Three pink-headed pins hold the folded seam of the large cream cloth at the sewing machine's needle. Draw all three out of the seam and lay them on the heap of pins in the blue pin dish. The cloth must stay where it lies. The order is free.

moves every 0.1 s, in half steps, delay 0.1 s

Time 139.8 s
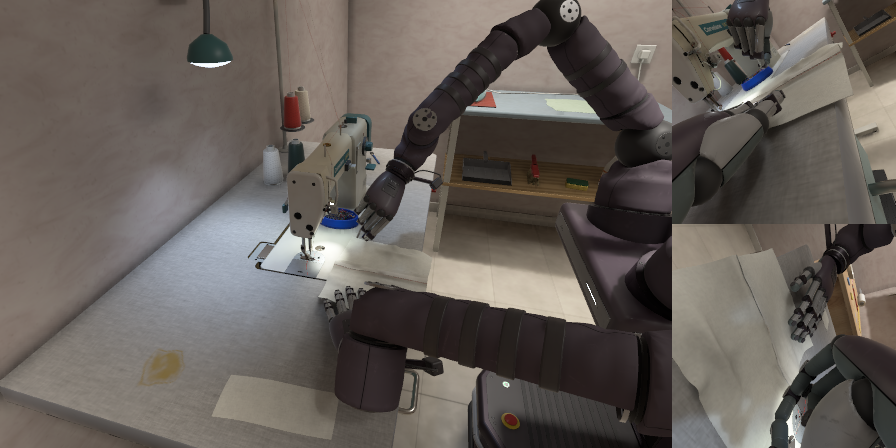C530 R515615439447584514476501403000t517533622i518547623m507537566r491537558l477535552e615509480 L512636366502595531510530405032t561382582i527341610m504329616r481338611l458364596e593563297

R472496604507516522500 Lm500514514
R460504591506512518500
R456508569505510514500
R459510549503506510500
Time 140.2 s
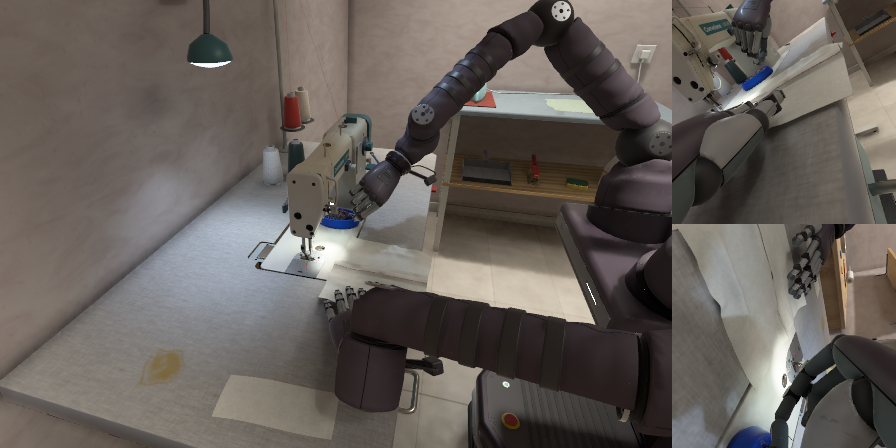C530 R510614455439577521468501405000t517533622i518547623m507537566r491537558l477535552e616511489 L512636366502595531510530405032t561382582i527341610m504329616r481338611l458364596e593563297

R471508531
R486510518
R495510506
R501510502 Lm500515514
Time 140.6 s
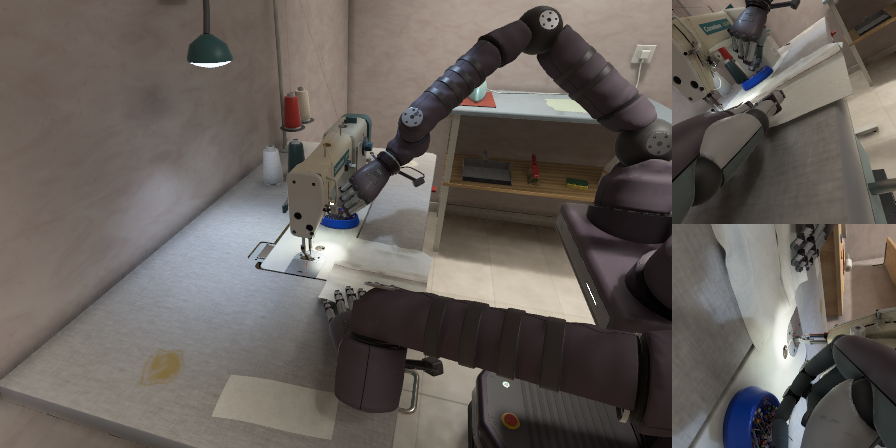C530 R504615461436574523466500406000t517534622i518547623m507537566r491537558l477535552e614515492 L512636366502595531510530405032t561382582i527341610m504329616r482338611l458364596e593563297

R503506500t500503499i500497498
Rt499500500i500499500
R501500502t500498500i500502500
Rt500495501i500505500
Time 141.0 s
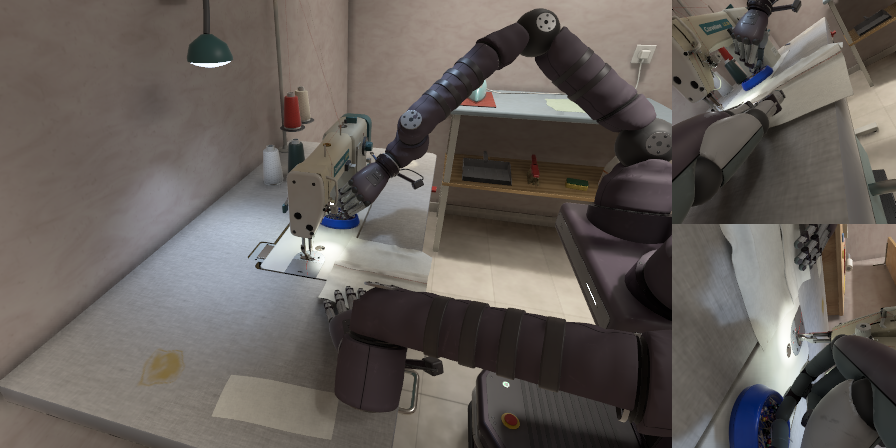C530 R504617462436574524466500406000t517533622i517547623m507537566r491537558l477535552e614516493 L512636366502595531510530405032t561382582i527341610m504329616r482338611l458364596e593563297

Rt500497500i499507500m500499503r500498503l500499503 Lm500515514
Rt500499500i499505500m500499507r500498506l501497506
Rm500498509r500498506l501497507
Rm500499509r500499507l501498507
